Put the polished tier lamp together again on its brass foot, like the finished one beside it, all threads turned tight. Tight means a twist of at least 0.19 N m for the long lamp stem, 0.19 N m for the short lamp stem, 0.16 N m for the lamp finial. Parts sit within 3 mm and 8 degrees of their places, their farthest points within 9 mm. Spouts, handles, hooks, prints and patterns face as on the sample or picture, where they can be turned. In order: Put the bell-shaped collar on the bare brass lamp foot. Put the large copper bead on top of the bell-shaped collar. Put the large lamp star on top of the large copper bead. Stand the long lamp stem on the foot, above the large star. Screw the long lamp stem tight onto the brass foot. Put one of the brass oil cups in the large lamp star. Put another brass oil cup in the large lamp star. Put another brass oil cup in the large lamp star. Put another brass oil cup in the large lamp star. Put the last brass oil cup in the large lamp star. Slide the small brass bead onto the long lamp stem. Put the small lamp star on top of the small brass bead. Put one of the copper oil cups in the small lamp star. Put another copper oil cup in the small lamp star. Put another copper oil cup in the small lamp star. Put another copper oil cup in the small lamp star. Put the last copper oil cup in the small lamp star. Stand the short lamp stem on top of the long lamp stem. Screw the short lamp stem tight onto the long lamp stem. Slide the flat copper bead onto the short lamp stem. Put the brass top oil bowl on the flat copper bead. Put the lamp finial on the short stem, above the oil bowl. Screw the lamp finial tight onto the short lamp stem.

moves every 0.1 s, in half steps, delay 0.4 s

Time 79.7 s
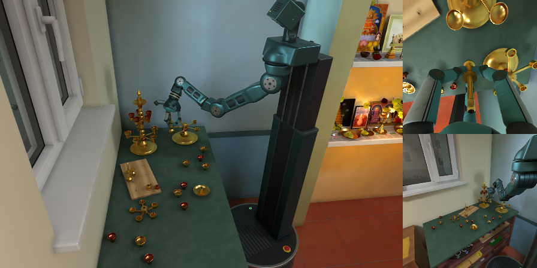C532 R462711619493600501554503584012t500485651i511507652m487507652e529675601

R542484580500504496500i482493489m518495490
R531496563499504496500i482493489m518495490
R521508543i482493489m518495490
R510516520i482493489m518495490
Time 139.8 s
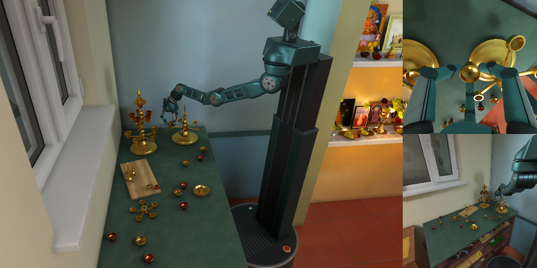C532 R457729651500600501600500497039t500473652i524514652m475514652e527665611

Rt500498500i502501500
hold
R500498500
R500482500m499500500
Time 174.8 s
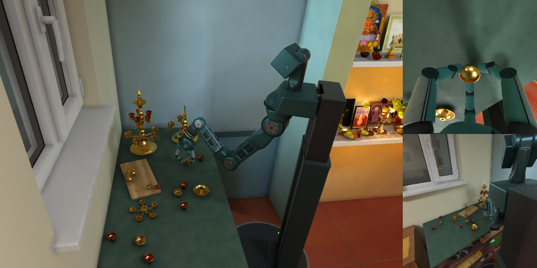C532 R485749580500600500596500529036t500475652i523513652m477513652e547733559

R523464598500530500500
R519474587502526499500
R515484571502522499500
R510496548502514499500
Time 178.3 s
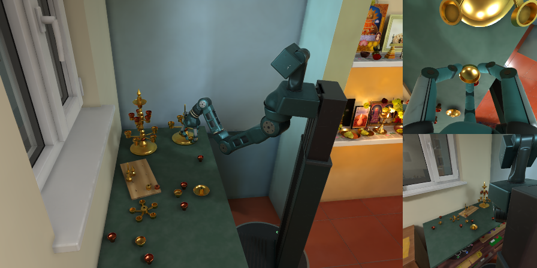C532 R492732613500600500600500491035t500475652i523513652m477513652e543721579

R526472599500522500500t500508497i492493496m508492496
R505474601502518499500i493493496m508492496
R484476601502514499500i493493497m508492497
R465480597502512499500i493493497m508492497
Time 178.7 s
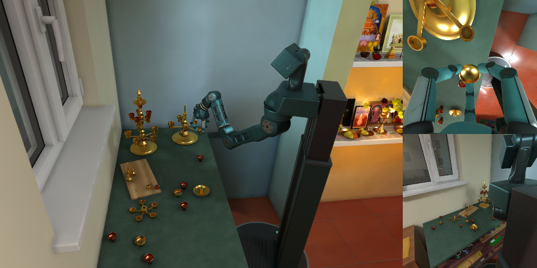C532 R505726628500600500596500472035t500475652i523513652m477513652e549717588

R453486589i493493497m508492497
R447490579503504501500i492493497m508491496
R452500559i492493497m508491496
R462512541i492493497m508491496
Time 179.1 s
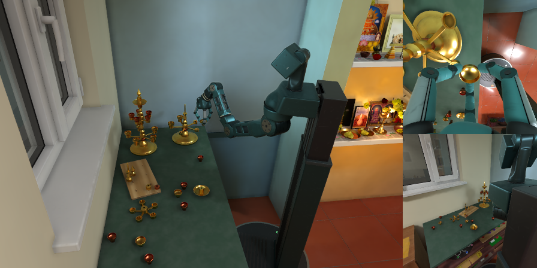C532 R507720649500600499591499459035t500475652i523513652m477513652e549705599

R476520520503500501500i493493496m508491496
R488522507i493493496m508491496
R496518500i493493496m508491496
Ri493493497m508491496
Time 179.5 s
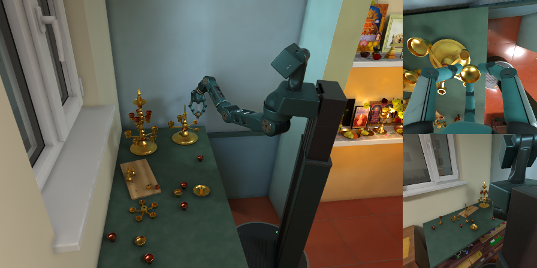C532 R498719666501600499589499455036t500475652i523513652m477513652e545685606

Ri493493497m508491496
Ri493493497m508491496
Ri493493497m508491496
Ri493493497m508491496
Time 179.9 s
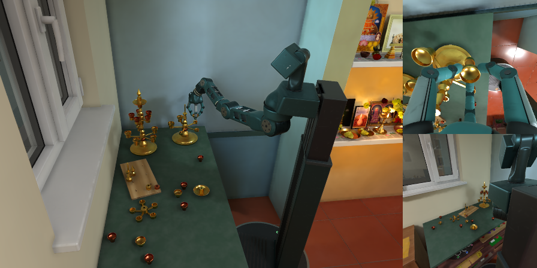C532 R495723668501600500589499455036t500475652i523513652m477513652e544682606

Ri493493497m508491496
Ri493493497m508491496
Ri493493497m508491496
R500506500i493493497m508491496
R500514500i493493497m508491496
R500520500i493493497m508491496
R501520502t500507497i494493497m507492496
R500518500t500503499i497497499m503496499
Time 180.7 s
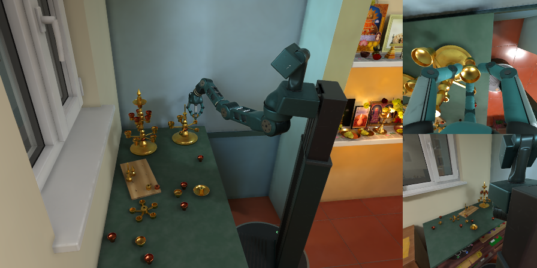C532 R495723668500600500589500455036t500475652i523513652m477513652e544682606

R500516500t500499500i501500500m499500500
R500510500t500499500
Rt500498500i502501500m499501500
Rt500498500i502501500m498501500
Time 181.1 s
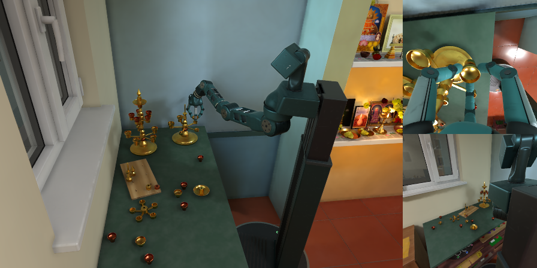C532 R495727668500600500589500455036t500475652i523513652m477513652e544684606

Rt500496500i503502500m497502500
Rt500495500i504502500m496502500
Rt500495500
hold
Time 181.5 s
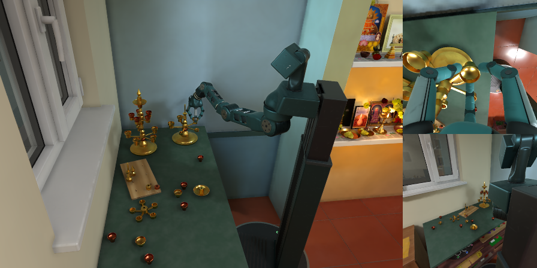C532 R495729669500600500589500455040t500473652i525514652m475514652e544685605

hold
Rt500499501
R500494500e500492500
R500478500e500478500
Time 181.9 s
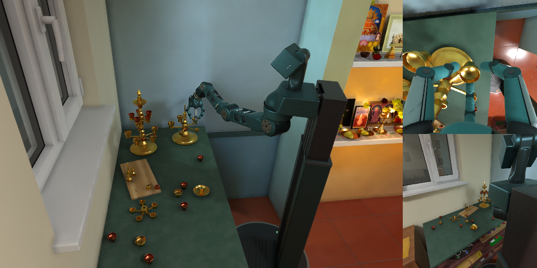C532 R495729669500600500589500455049t500467652i528516652m471517653e544685605

R500462500i501500500e500462500
R500456500e500454500
R499460498e500458500
R499474498e500474500
hold
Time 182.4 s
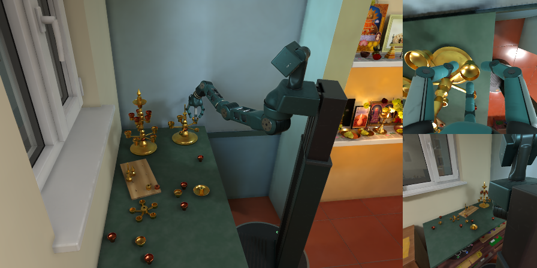C532 R495726669500600500589500455051t500466653i529517652m471517653e544683605

hold
hold
hold
R499476498
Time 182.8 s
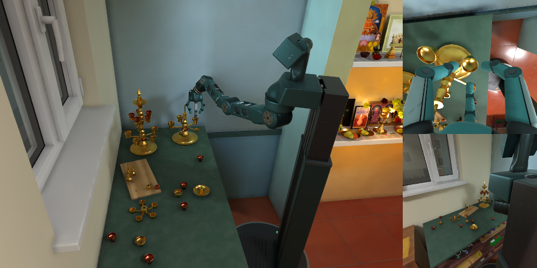C532 R495719668500600500589500455051t500466653i529517652m471517653e544675605

R499452496
R493428492500498500500
R486414486498496501500
R475406473498494501500
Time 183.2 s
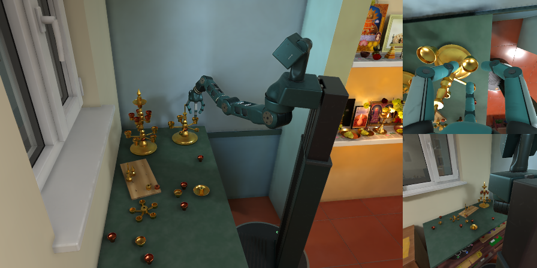C532 R495719668500600500589500455051t500466653i529517652m471517653e544675605

R462406459500490500500
R450416444500486500500
R442428433500484500500
R437444421500482500500
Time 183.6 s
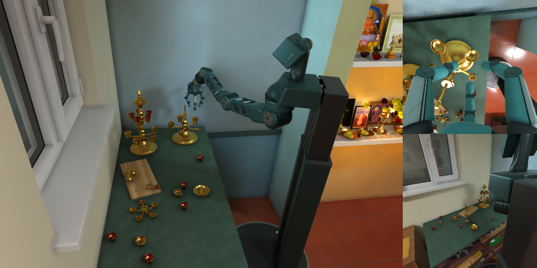C532 R493703666500600500590500457051t500466653i529517652m471517653e543669606

R434460414500482500500
R437476409499480498500
R439488404497480499500
R444498400498478501500
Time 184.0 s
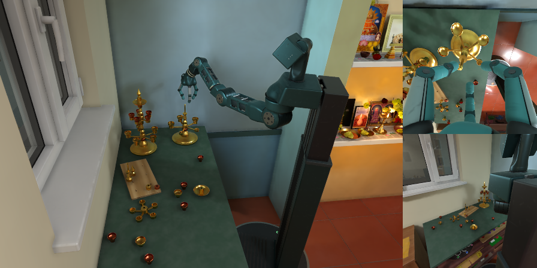C532 R482687654500600500594500466051t500466653i529517652m471517653e536661603

R447506398500478500500
R453516396500478500500
R459520396498480501500
R467526393498480501500
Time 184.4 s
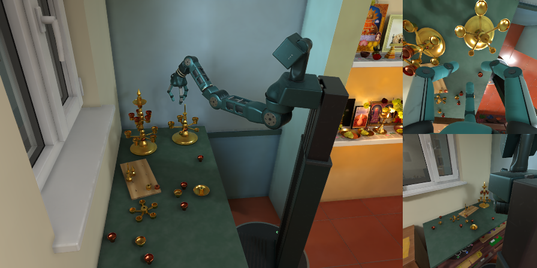C532 R469682634500600500598500480051t500466653i529517652m471517653e527661595

R473530392500480500500
R479536392499480498500
R486538394499480498500
R493542393498480501500
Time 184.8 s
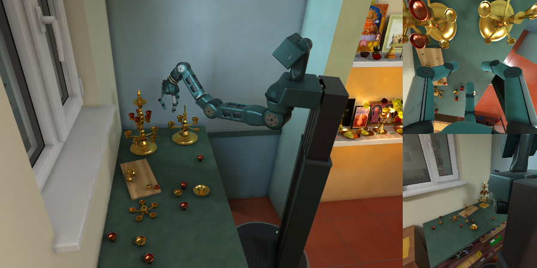C532 R460685612500600500600500495051t500466653i529517652m471517653e520669584

R497544394498480501500
R502546396499480498500
R509548398499478498500
R516550397498478501500
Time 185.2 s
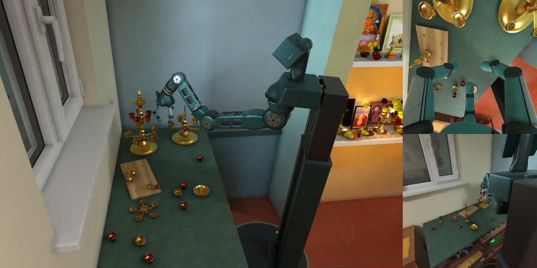C532 R456693590500600500599500510051t500466653i529517652m471517653e516680572

R520552398498480501500
R524554401499480498500
R527554404499480498500
R531556404500478500500
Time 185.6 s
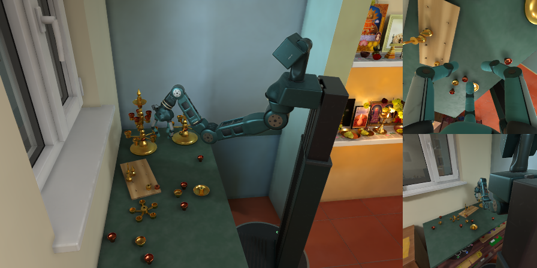C532 R458703568500600500597500525051t500466653i529517652m471517653e516692560

R535558407498478501500
R538558410497480499500
R541560413499480498500
R543562417500480500500
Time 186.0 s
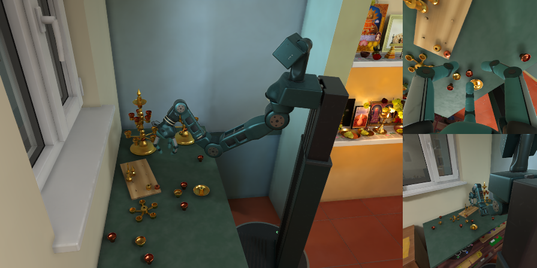C532 R463714547500600500592500539051t500466653i529517652m471517653e521704548

R540564422500480500500
R532564440499484498500
R523558461497488499500
R512546480498494501500
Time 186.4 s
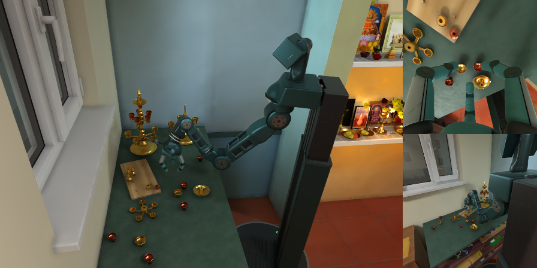C532 R471727528500600500585500553051t500466653i529517652m471517653e530715538

R504532494
R500518500
hold
hold
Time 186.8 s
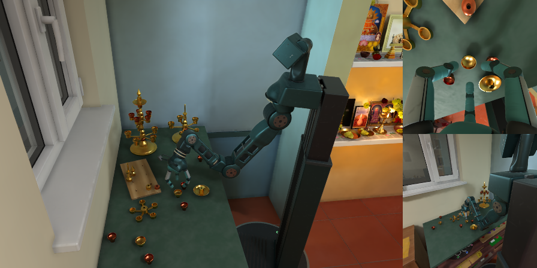C532 R478739517500600500579500562051t500466653i529517652m471517653e541723532

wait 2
R500512500
R500526500
R501536502
R501538502t500504500i498499500m503499500
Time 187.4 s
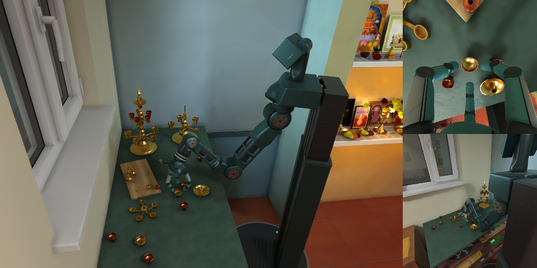C532 R478743517500600500579500562051t500466653i529517652m471517653e544725532

R500534500t500506500i493496500m504497500
R500524500t500506500i492495500
R500514500t500506500i496498500m505497500
Rt500505500i496498500m505497500
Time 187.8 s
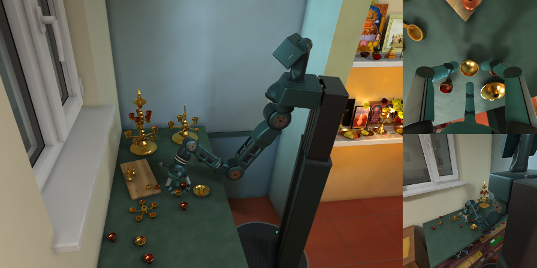C532 R478748517500600500579500562051t500466653i529517652m471517653e546727532

Rt500502499i499499499m501499499
Rt500504498i494496498m505497498
Rt500508497i490494496m509495496
Rt500509496i488493495m511494495
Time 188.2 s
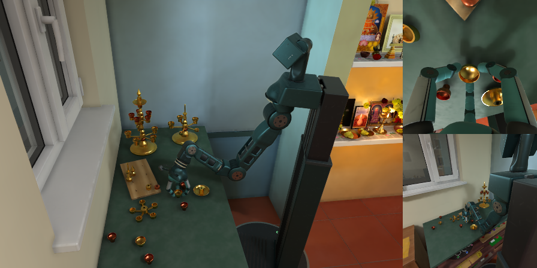C532 R478753517500600500579500562038t500473653i523513652m476514653e549728532

Rt500506498i493496497m507496497
hold
R500496500
R498486505
R496474512500504500500
R490466536500510500500
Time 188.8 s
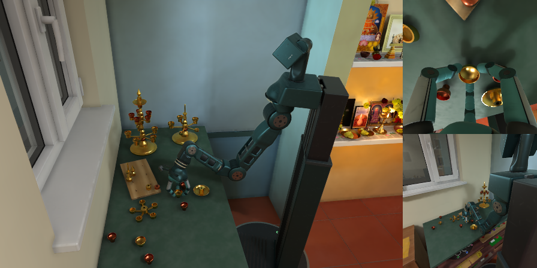C532 R478753517500600500579500562036t500474652i522513652m477514652e549728532

R485464560500516500500
R481464583500520500500t500507498i491495497m509495497
R480464598500524500500t500508497i490494496m510495496
R479464605500526500500m511494496
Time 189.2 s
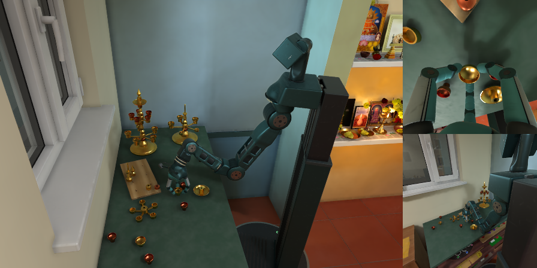C532 R477749519500600499580500560036t500474652i522513652m477514652e547727533

R481464606502526499500
R485466609502526499500t500508497
R487468610500526500500
R491468609500526500500
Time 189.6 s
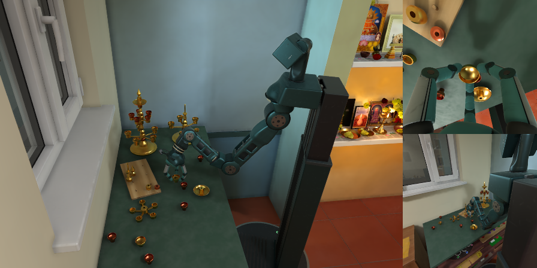C532 R473742537500600499588501547035t500474652i522512652m477513652e542724539

R493468610502524499500
R495470609502524499500
R498470610501524502500
R502470609501524502500
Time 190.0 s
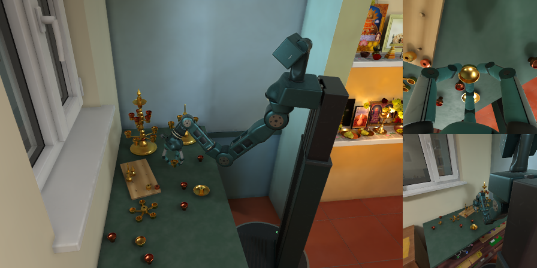C532 R470735559500600499596500530035t500474652i522512652m477513652e536719549

R504470610500522500500
R506472609502522499500
R509474610502522499500
R513474611503522501500
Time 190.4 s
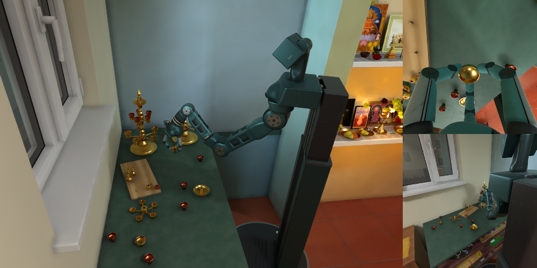C532 R469729583500600499599500512035t500474652i522512652m477513652e533713561

R517476609501520502500
R518478602501518502500
R517484594500518500500
R515494576502514499500
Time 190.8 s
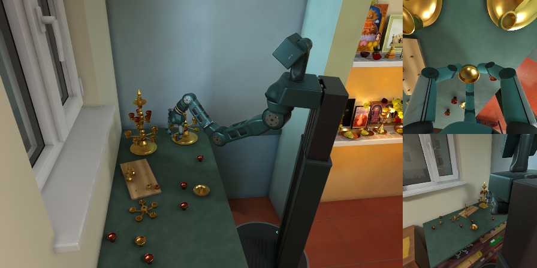C532 R470723606501600499600499496035t500474652i522512652m477513652e532704573

R512506553502510499500
R506516528
R504522509
R500516500
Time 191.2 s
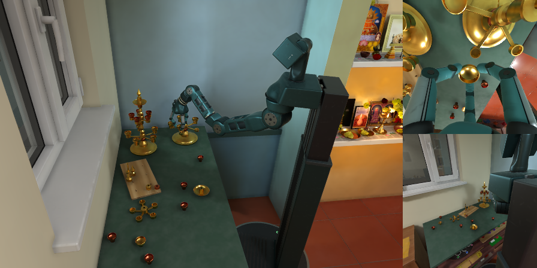C532 R474719627500600499598500483035t500474652i522512652m477513652e533695585

R499506498
R499498498501500502500
hold
hold
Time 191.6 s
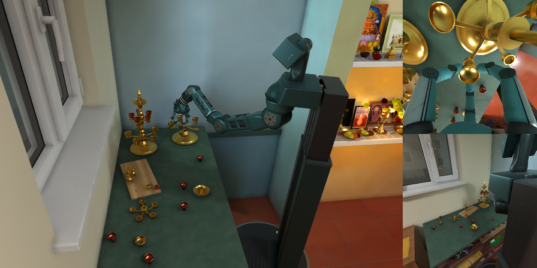C532 R475723632500600499598499480035t500474652i522512652m477513652e534693588

hold
R499510498
R499518498502500499500
R499522498
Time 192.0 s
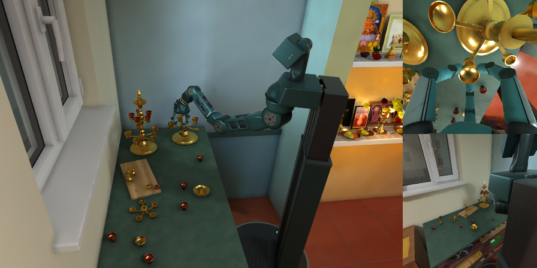C532 R475723632499600499598500480035t500474652i522512652m477513652e535694587

R499520498t500506498i492496497m508496497
R499518498t500502499i497498499m503499499
R500516500t500499500i501500500m499500500
Rt500499500i501501500m499501500
Rt500498500i502501500m498501500
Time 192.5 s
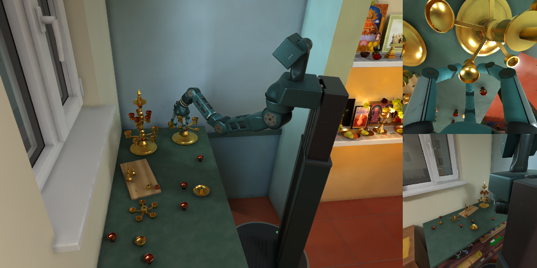C532 R475726632500600500598500480035t500474652i522512652m477513652e535696586

Rt500498500i502501500m498501500
Rt500494500i505503500m495503500
Ri505503500m496502500
hold
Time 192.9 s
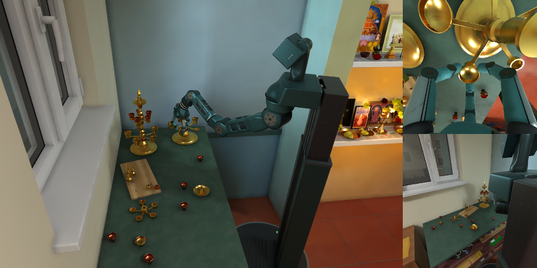C532 R475729632500600500598500480038t500473652i523513652m475514652e536697586

hold
hold
R500484500t500498500i502501500m499501500
R500468496
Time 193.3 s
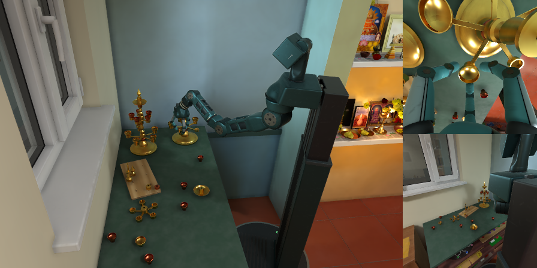C532 R475729632500600500598500480049t500467653i528516652m471517652e536697586

R499468477500498500500t500499500
R499482453500494500500
R499492425501492502500
R497498405501490502500
R496502390501486502500
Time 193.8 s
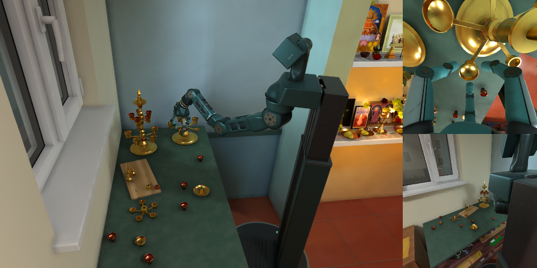C532 R475726632500600500598500480053t500465653i530517652m470517652e535696586

R496502386501484502500
R495504384501484502500
R492506385501482502500
R492506385499482503500
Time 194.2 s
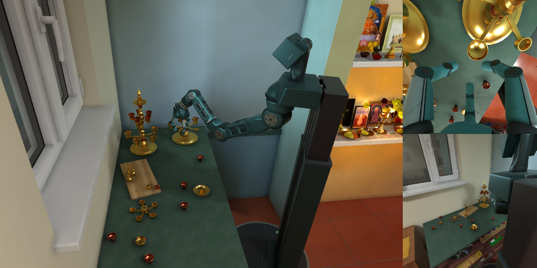C532 R475723617498600501599502485054t500465653i530518652m470517652e535703579

R490506386499480503500
R489506384499480503500
R489508384501480502500
R487508385501478502500
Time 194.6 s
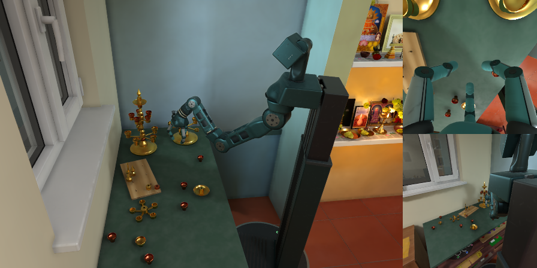C532 R474724593496600502600504497054t500465653i530518652m470518652e535712566

R485508385499478503500
R484508386500478504500
R484508388500478504500
R484508386499478503500
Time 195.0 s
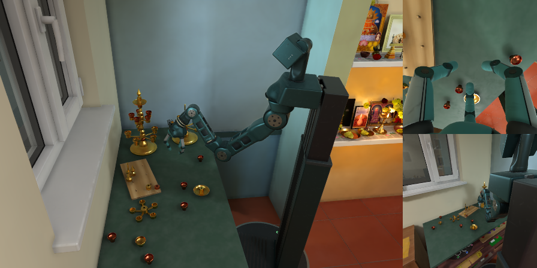C532 R472725569494600502599506511054t500465653i530518652m470518652e535717554

R482510387499478503500
R480510388497478503500
R479510386497478503500
R479508386497480503500
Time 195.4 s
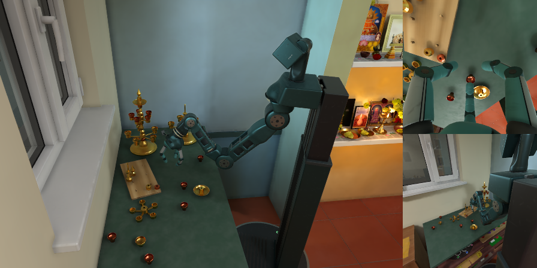C532 R469727545491600501596508527054t500465653i530518652m470518652e535719543

R478510388500482504500
R476510389500482504500
R473510388498482505500
R473510388497484503500
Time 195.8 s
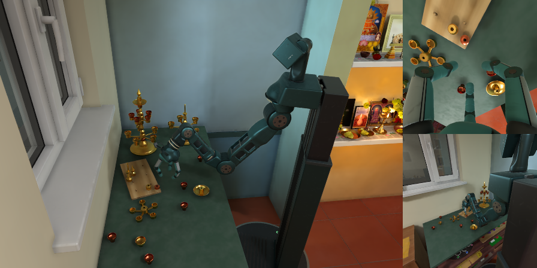C532 R465729521489599499590510542054t500465653i530518652m470518652e534719532

R472512391497486503500
R472512389497486503500
R472512389498488505500
R470512389498488505500
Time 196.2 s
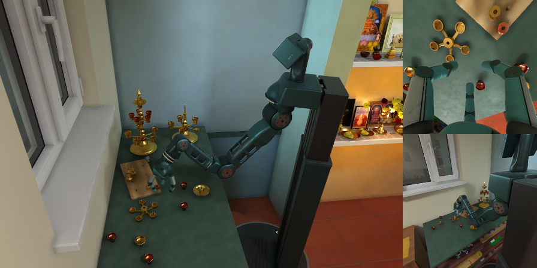C532 R460731497487599497583512554054t500465653i530518652m470518652e533716521

R469514392497490503500
R468514396497492503500
R469516405497492503500
R474518422497494503500
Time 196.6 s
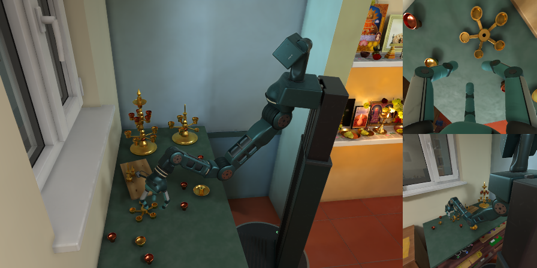C532 R454734473486599494577514562054t500465653i530518652m470518652e530710510

R481522445497496503500
R487526473
R495524491
R498516501
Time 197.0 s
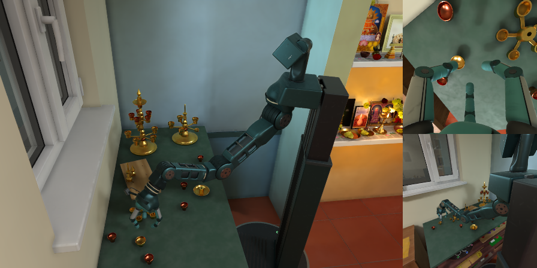C532 R448737451485599493573516567054t500465653i530518652m470518652e525698499

hold
hold
hold
hold
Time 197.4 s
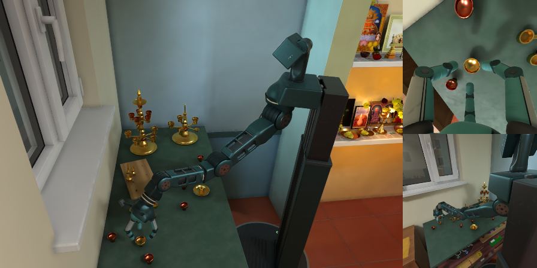C532 R445742443484598491571518568054t500465653i530518652m470518652e523692495

R499514503
R499528503
R500536500
R500536500t500503500i498499500m502499500
R500530500t500509500i493496500m507496500
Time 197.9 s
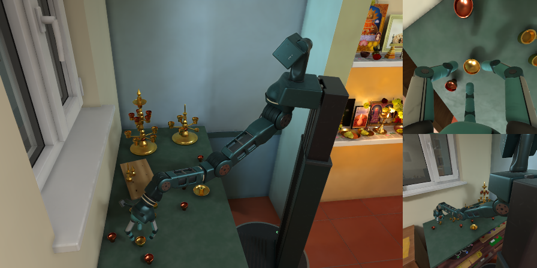C532 R445743443484598491571518568054t500465653i530518652m470518652e523692495

R500524500t500503500i498499500m502499500
R500512500t500504498i494496498m506497498
R500504500t500502500i498499500m502499500
Rt500504500i496498500m504498500
